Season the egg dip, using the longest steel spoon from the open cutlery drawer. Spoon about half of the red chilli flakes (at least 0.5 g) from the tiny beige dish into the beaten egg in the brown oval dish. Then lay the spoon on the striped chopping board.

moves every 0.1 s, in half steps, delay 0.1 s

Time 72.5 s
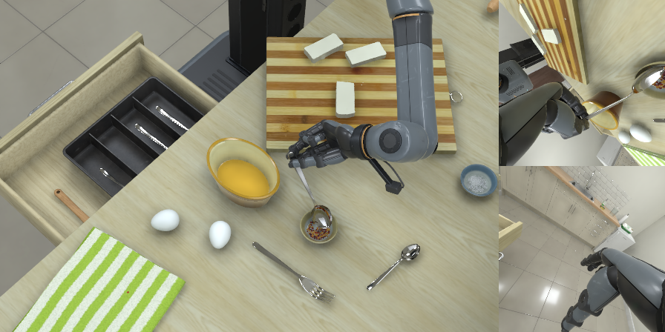C560 R349813575500600500419500442096t517487622i529606623m506607625r482607621e375769679 L520828445408533477504452412000t516461623i524449624m506448623r486457556e566771518

hold
hold
hold
hold
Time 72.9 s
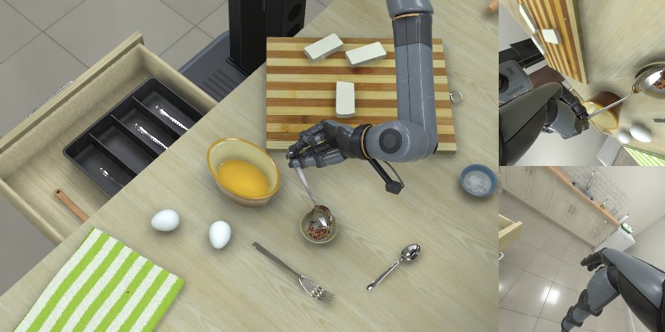C560 R349813575500600500419500442096t517487622i529606623m506607625r482607621e375769679 L520828445408533477504452412000t516461623i524449624m506448623r486457556e566771518

hold
hold
hold
L514504508492510504500
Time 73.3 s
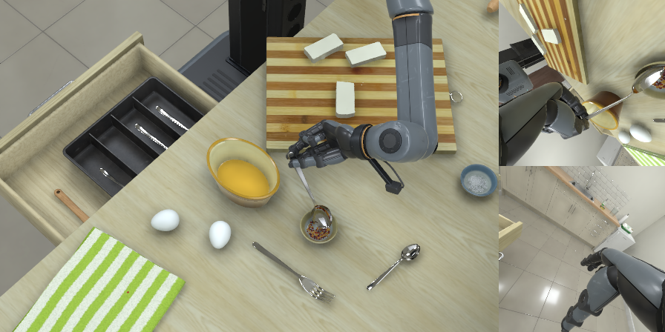C560 R349813575500600500419500442096t517487622i529606623m506607625r482607621e375769679 L520828445408533477504452412000t516461623i524449624m506448623r486457556e566771518

L529508515485522509500
L535510517483528509500
L533512516482528506500
L527516514482528501500
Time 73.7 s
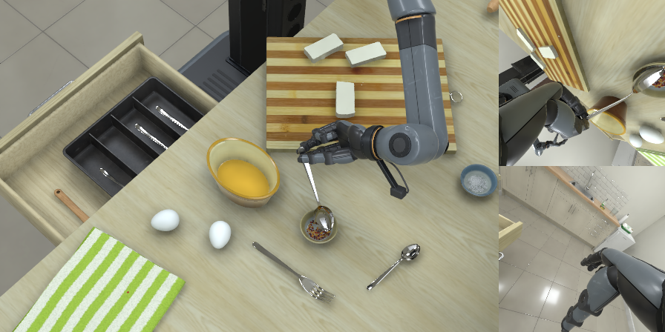C560 R349813575500600500419500442096t517487622i529606623m506607625r482607621e375769679 L527830449404526491492442419000t516461623i524449624m506448623r486457556e565773518

L519518515480526497500
L512522514478524493500
L510524516477522490500
L512524514477524490500
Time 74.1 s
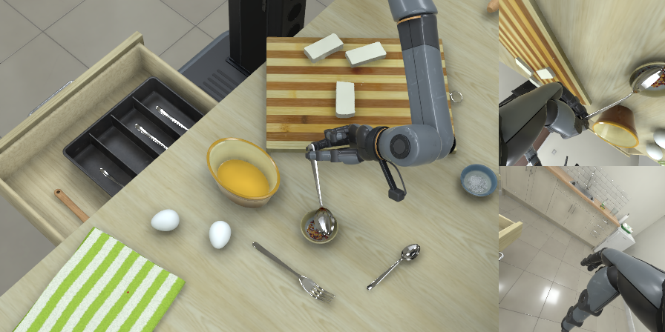C560 R349813575500600500419500442096t517487622i529606623m506607625r482607621e375769679 L530835453405529505475430433000t516461623i524449624m506448623r486457556e566772518

L516524512478524493500
L520524511481526495500
L524522509483528496500
L525520507484528495500
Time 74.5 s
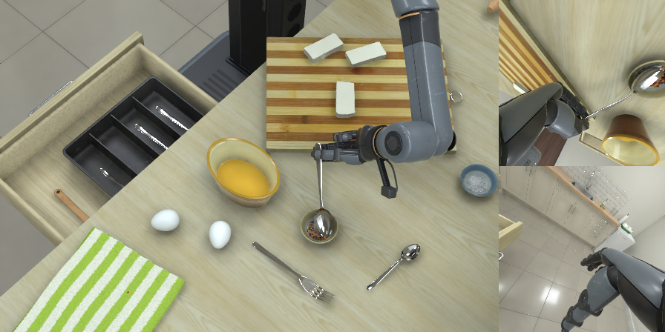C560 R349813575500600500419500442096t517487622i529606623m506607625r482607621e375769679 L534840456408535519461422451000t516461623i524449624m506448623r486457556e567772519

L527518504485530496500
L532516502486532499500
L535518497487530500500
L536518493487530500500
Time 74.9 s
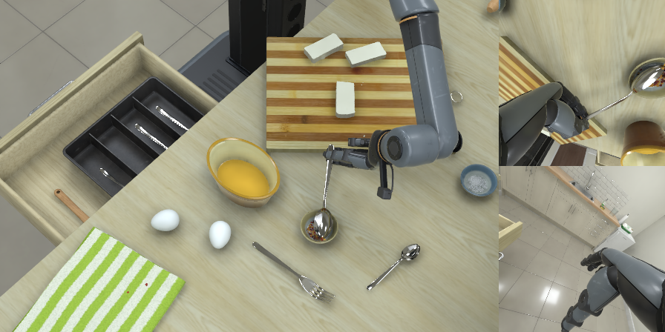C560 R349813575500600500419500442096t517487622i529606623m506607625r482607621e375769679 L541844457415539535451418470000t516461623i524449624m506448623r486457556e565774517

L535518492487532500500
L529510490490530497500
L523504487492530494500
L518500487493530489500
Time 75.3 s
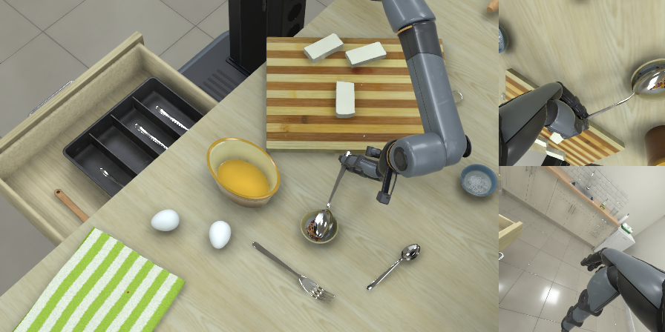C560 R349813575500600500419500442096t517487622i529606623m506607625r482607621e375769679 L548847455425543551445417489000t516461623i524449624m506447623r486457556e562778513

L517498485493530487500
L517498482492530488500
L517500482492528488500
L510500490493518492500
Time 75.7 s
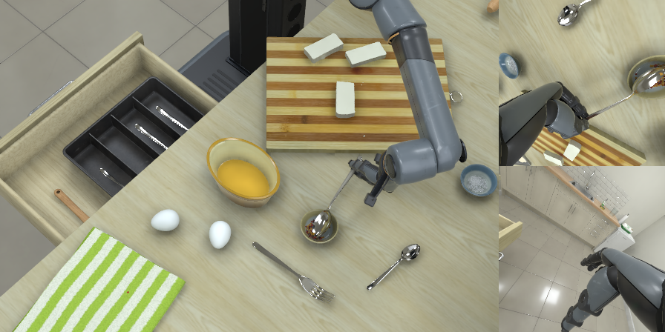C560 R349813575500600500419500442096t517487622i529606623m506607625r482607621e375769679 L553847452443553563437423507000t516461623i524449624m506447623r486457556e557781510

hold
hold
L500500500500500500500
hold
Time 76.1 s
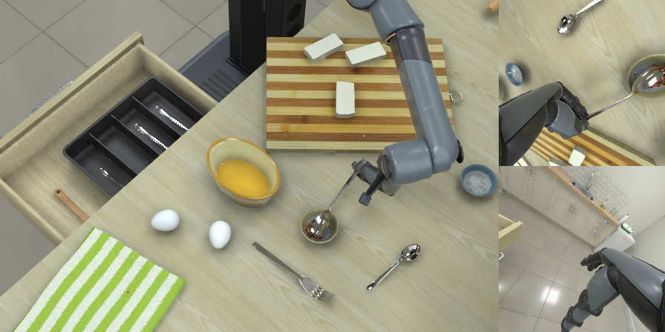C560 R349813575500600500419500442096t517487622i529606623m506607625r482607621e375769679 L553847451445554564436423510000t516461623i524449624m506447623r486457556e557780510

hold
hold
hold
hold
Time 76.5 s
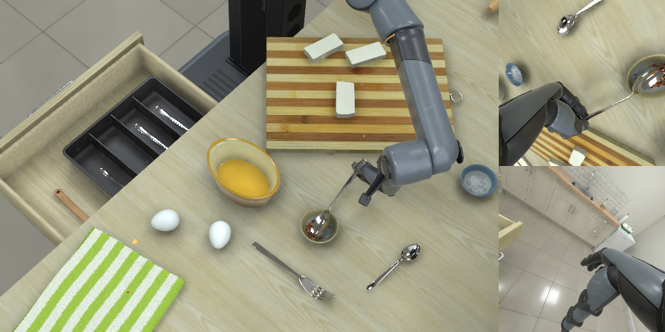C560 R349813575500600500419500442096t517487622i529606623m506607625r482607621e375769679 L553847451445554564436424510000t516461623i524449624m506447623r486457556e557780510

hold
hold
hold
hold
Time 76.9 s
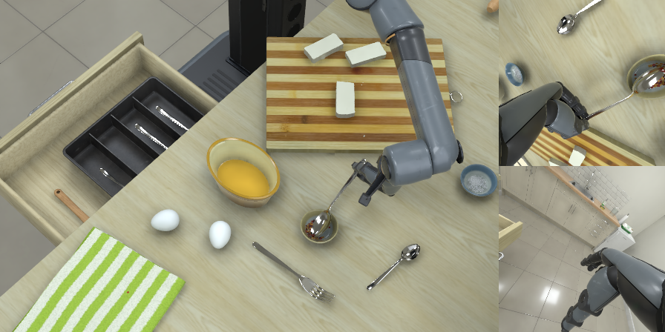C560 R349813575500600500419500442096t517487622i529606623m506607625r482607621e375769679 L553847451445554564436423510000t516461623i524449624m506447623r486457556e557780510

hold
hold
hold
hold
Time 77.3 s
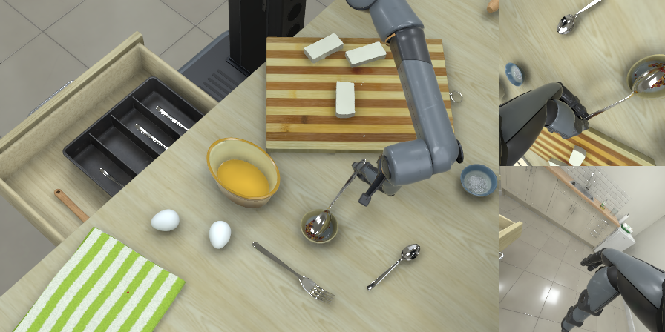C560 R349813575500600500419500442096t517487622i529606623m506607625r482607621e375769679 L553847451445554564436423510000t516461623i524449624m506447623r486457556e557780510

hold
hold
hold
hold
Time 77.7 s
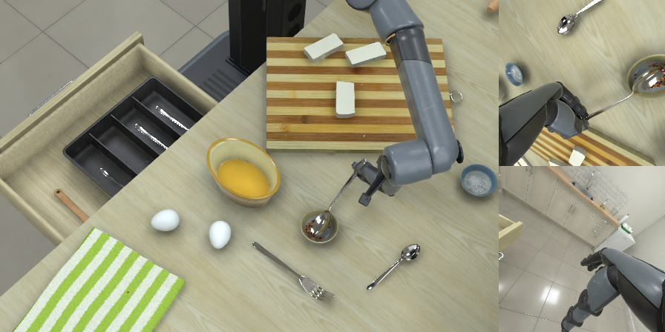C560 R349813575500600500419500442096t517487622i529606623m506607625r482607621e375769679 L553847451445554564436423510000t516461623i524449624m506447623r486457556e557780510

hold
hold
hold
hold
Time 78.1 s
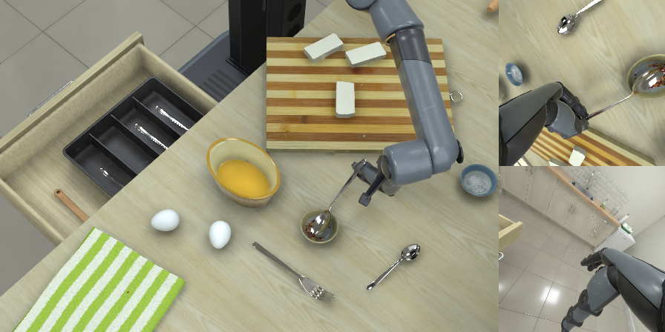C560 R349813575500600500419500442096t517487622i529606623m506607625r482607621e375769679 L553847451445554564436423510000t516461623i524449624m506447623r486457556e557780510

hold
hold
hold
hold
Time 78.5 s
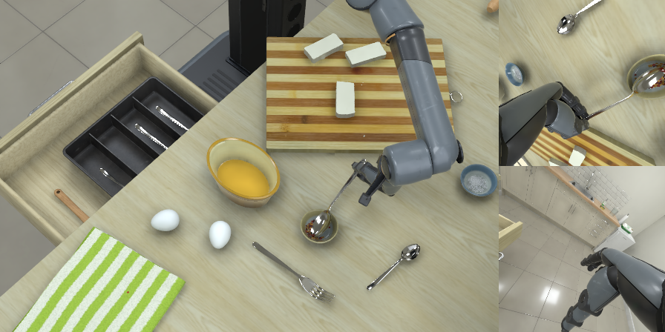C560 R349813575500600500419500442096t517487622i529606623m506607625r482607621e375769679 L553847451445554564436423510000t516461623i524449624m506447623r486457556e557780510

hold
hold
hold
hold
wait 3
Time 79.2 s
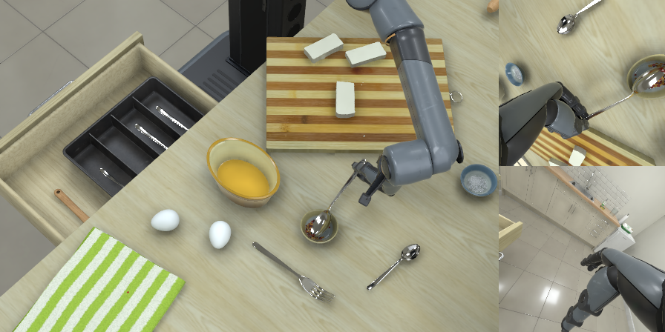C560 R349813575500600500419500442096t517487622i529606623m506607625r482607621e375769679 L553847451445554564436423510000t516461623i524449624m506447623r486457556e557780510

hold
hold
hold
hold
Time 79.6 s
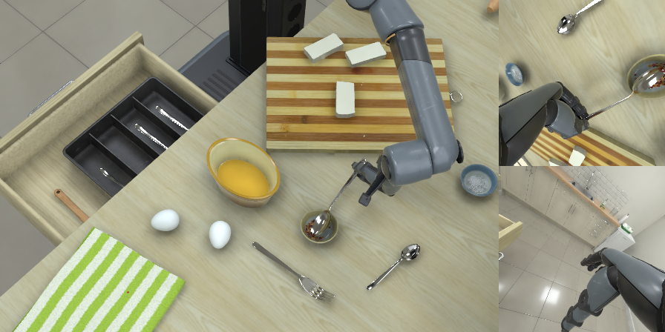C560 R349813575500600500419500442096t517487622i529606623m506607625r482607621e375769679 L553847451445554564436423510000t516461623i524449624m506447623r486457556e557780510

hold
hold
hold
hold
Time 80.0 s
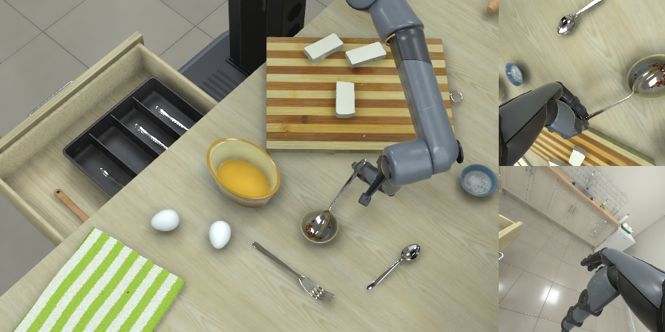C560 R349813575500600500419500442096t517487622i529606623m506607625r482607621e375769679 L553847451445554564436423510000t516461623i524449624m506447623r486457556e557780510

hold
hold
hold
hold
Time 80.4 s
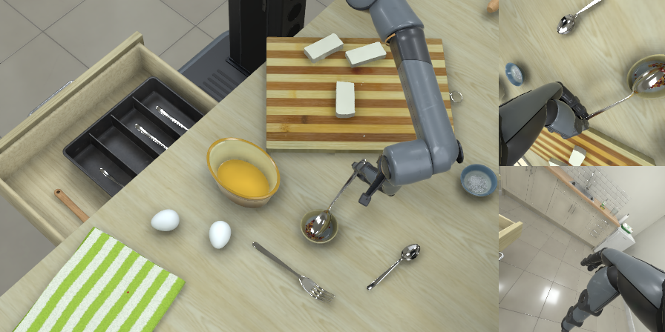C560 R349813575500600500419500442096t517487622i529606623m506607625r482607621e375769679 L553847451445554564436423510000t516461623i524449624m506447623r486457556e557780510

hold
hold
hold
hold
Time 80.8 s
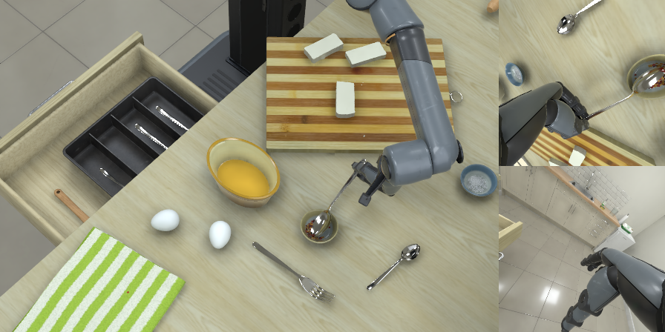C560 R349813575500600500419500442096t517487622i529606623m506607625r482607621e375769679 L553847451445554564436423510000t516461623i524449624m506447623r486457556e557780510

hold
hold
hold
hold
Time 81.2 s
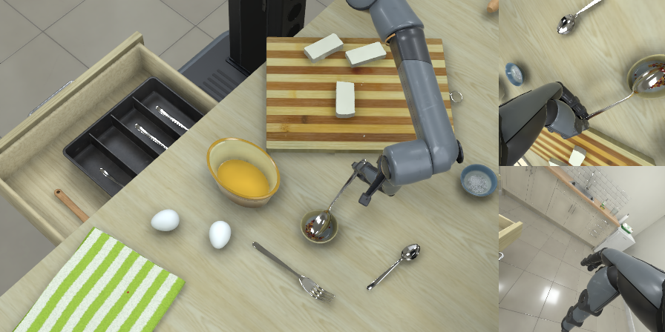C560 R349813575500600500419500442096t517487622i529606623m506607625r482607621e375769679 L553847451445554564436423510000t516461623i524449624m506447623r486457556e557780510

hold
hold
hold
hold
